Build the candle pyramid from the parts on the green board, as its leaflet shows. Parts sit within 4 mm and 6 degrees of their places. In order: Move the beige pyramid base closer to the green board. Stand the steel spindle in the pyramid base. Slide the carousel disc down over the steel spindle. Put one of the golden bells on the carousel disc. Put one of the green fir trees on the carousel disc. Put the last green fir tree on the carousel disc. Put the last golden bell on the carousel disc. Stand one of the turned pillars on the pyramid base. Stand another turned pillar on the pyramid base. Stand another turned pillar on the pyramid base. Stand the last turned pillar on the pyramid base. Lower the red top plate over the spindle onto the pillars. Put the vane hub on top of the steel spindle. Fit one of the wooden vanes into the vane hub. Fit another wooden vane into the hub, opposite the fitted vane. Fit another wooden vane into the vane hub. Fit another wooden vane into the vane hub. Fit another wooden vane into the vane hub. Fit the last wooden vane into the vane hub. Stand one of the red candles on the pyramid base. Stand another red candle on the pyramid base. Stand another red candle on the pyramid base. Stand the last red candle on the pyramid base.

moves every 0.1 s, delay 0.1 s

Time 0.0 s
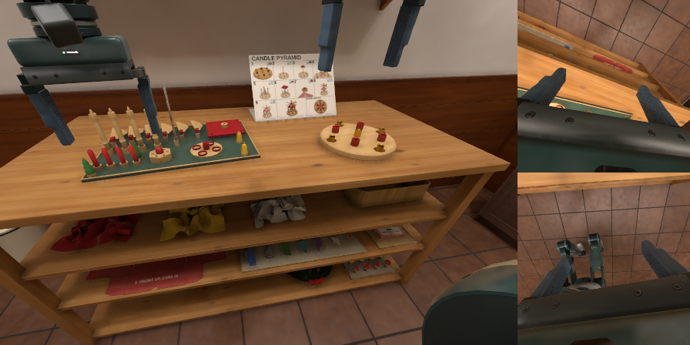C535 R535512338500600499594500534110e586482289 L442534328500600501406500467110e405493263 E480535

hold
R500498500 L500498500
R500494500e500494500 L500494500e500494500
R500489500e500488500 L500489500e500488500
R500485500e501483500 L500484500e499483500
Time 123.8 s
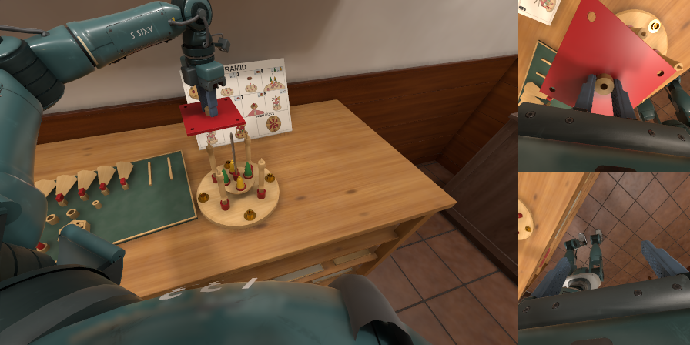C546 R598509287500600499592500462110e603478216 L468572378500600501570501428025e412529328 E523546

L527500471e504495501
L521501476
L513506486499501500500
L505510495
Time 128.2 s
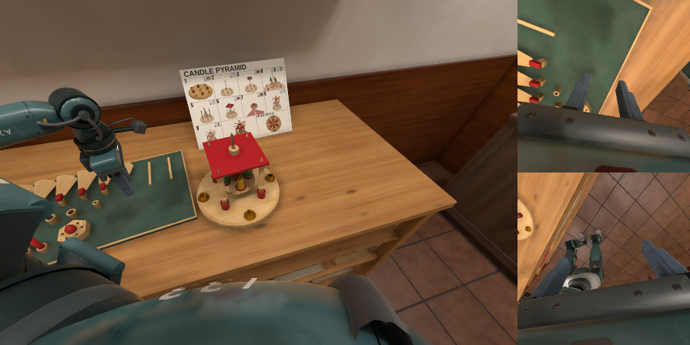C546 R598508287500600499592500462110e603478216 L412603339500600500548500413040e372539275 E523546

L443523481500506501500e497499465
L444523481500506500500e499499470
L448522482500506500500e500499477
L452520484500506501500e501501483
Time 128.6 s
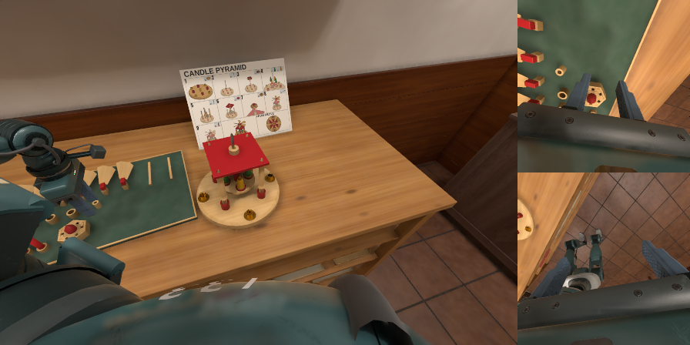C546 R598508287500600499592500462110e603478216 L387614331501600500540500409040e370539259 E523546

L464514488500505501500e500500489
L476509492e501501494
L488505496500501500500e500501498
hold
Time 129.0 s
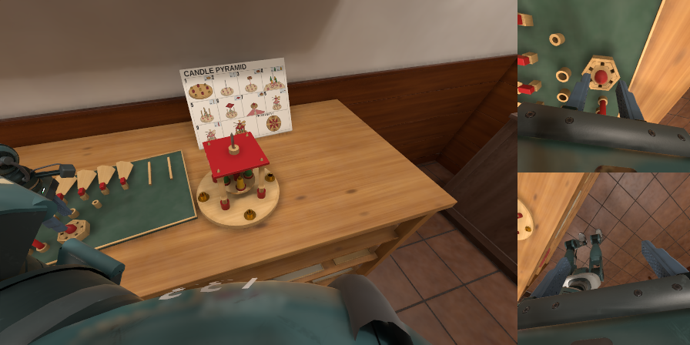C546 R598508287500600499593500462110e603478216 L370621325500600500534500406040e370540254 E523546

hold
hold
hold
hold
L499509501
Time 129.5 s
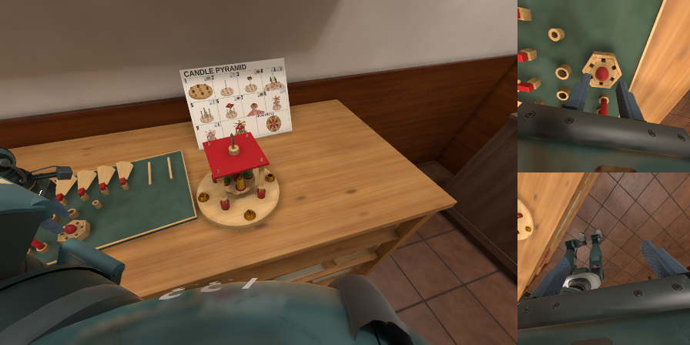C546 R598508287500600499592500462110e603478216 L370621325500600500534500406040e370540254 E523546

L497519502
L497522501
L500520500
L501511499
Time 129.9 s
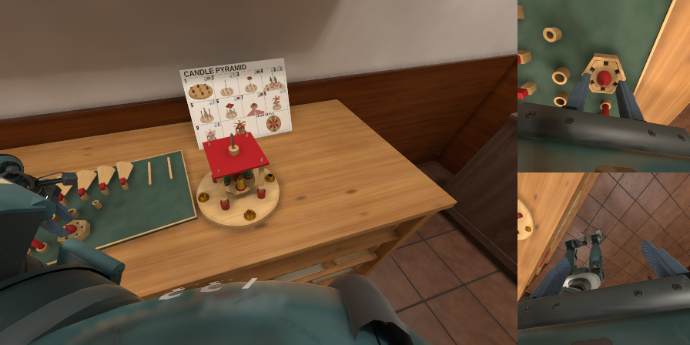C546 R598508287500600499592500462110e603478216 L369628325500600500534500406040e370540257 E523546

L500503500
hold
L500500500500501500476
L500500500
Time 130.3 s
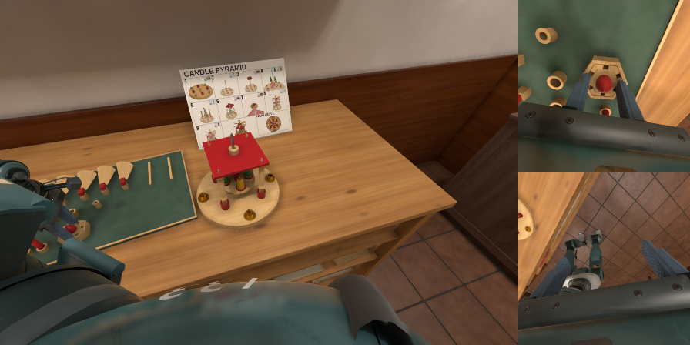C546 R598508287500600499592500462110e603478216 L369631325500600500534500406040e370540258 E523546

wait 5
L500500500500500500490
hold
hold
hold
hold
L500490500
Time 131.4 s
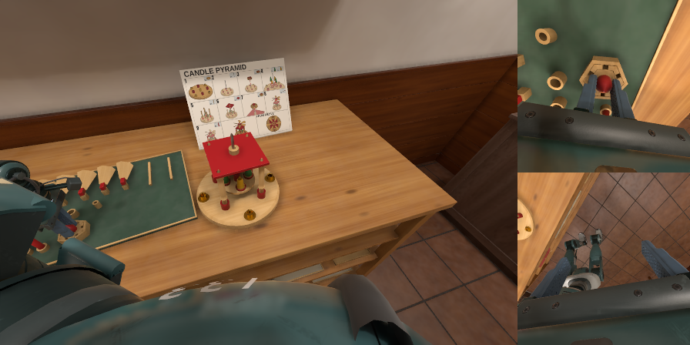C546 R598508287500600499592500462110e603478216 L369631325500600500533500406022e370540258 E523546

L502480501e500499493
L512476504500503500500e500499494
L525475508500507500500e500500499
L538473513499511500500e499498507
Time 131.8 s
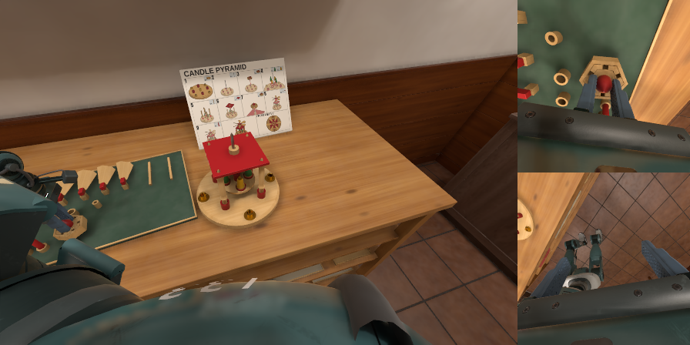C546 R598508287500600499592500462110e603478216 L371623326500600501531500405022e370539256 E523546

L547472516499514500500e500499517
L551473517500515500500e500500521
L552473518500515500500e501500527
L552473517500515500500e503501532
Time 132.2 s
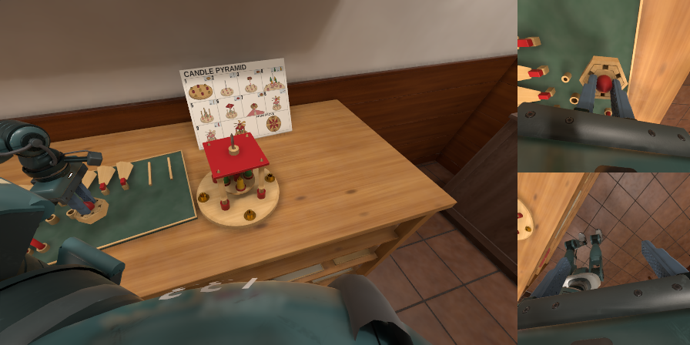C546 R598508287500600499593500462110e603478216 L391611332500600500512500401022e370539262 E523546

L551472517500514499500e504499535
L551473517500514499500e508500539
L552473518500515500500
L552472519500515500500
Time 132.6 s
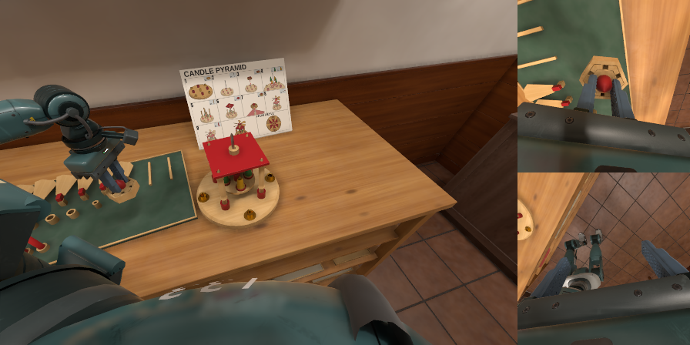C546 R598508287500600499592500462110e603478216 L414599340500600500490500401022e372539277 E523546

L552472518499515500500
L551473517500515500500
L551473518500515499500
L551472518500515499500
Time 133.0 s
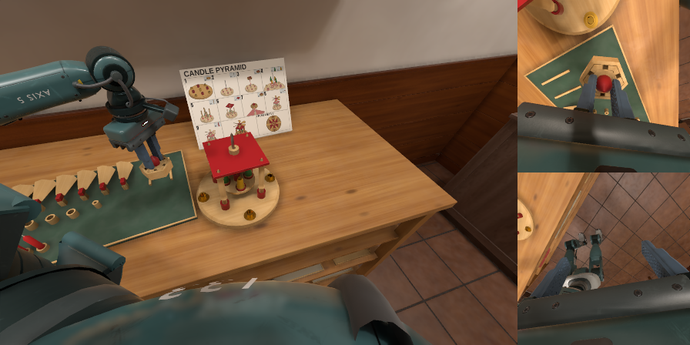C546 R598508287500600499592500462110e603478216 L437586348499600500466500406022e381537299 E523546

L552472518500515500500e536486542
L551473518500515500500e539483538
L552474518500515500500
L550478517501514500500
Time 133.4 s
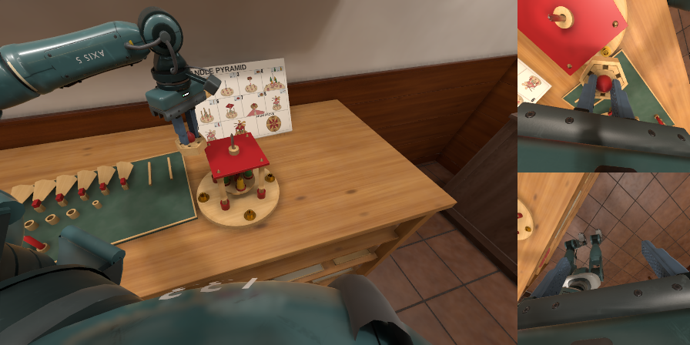C546 R598508287500600499592500462110e603478216 L460574356499600499446499416022e397532317 E523546

L546484516501514499500
L533495512500511499500
L519504507500506500500
L508506503501503500500
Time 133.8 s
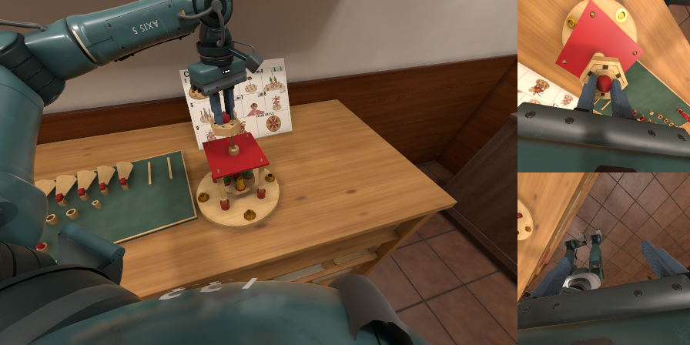C546 R598508287500600499592500462110e603478216 L479567362500600499430499429022e414528329 E523546

hold
hold
hold
hold
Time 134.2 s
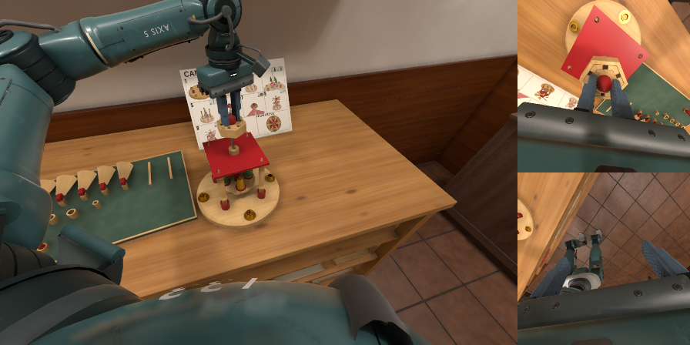C546 R598508287500600499592500462110e603478216 L482569363500600500428500431022e416528329 E523546

L500502500
L500504500
L500506500
L500506500499500500500
L500506500
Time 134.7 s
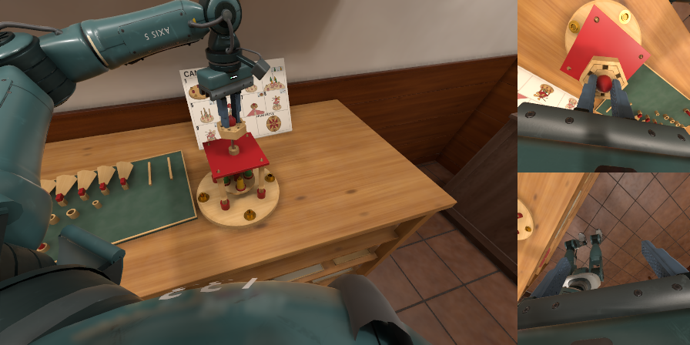C546 R598508287500600499592500462110e603478216 L482570363499600500428500431022e416529329 E523546

L500505500
L500505500
L500505500
L500506500
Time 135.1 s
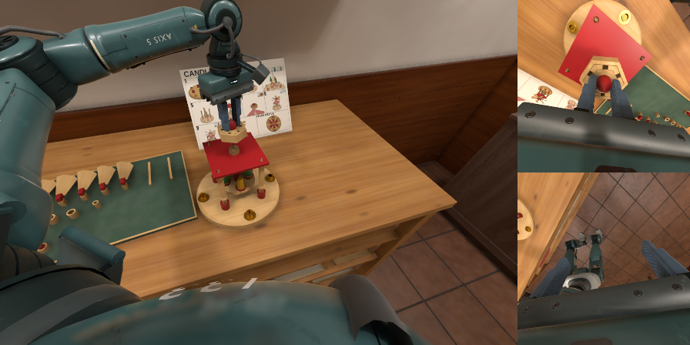C546 R598508287500600499592500462110e603478216 L482573363500600499428499431022e416530329 E523546

L500506500
L500505500
L500505500
L500505500
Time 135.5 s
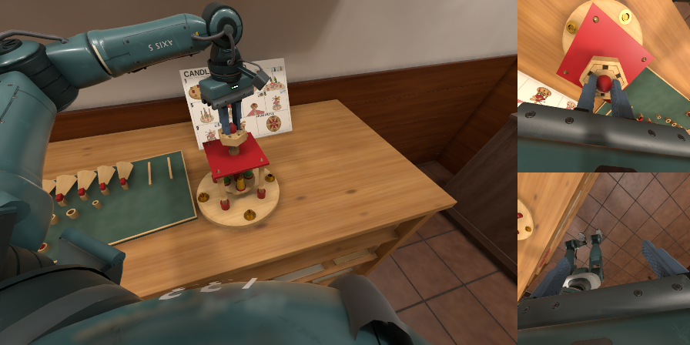C546 R598508287500600499592500462110e603478216 L482575363499600499428499431022e415531330 E523546

L500505500
L500503500
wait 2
L499501500
L499501500500500500516
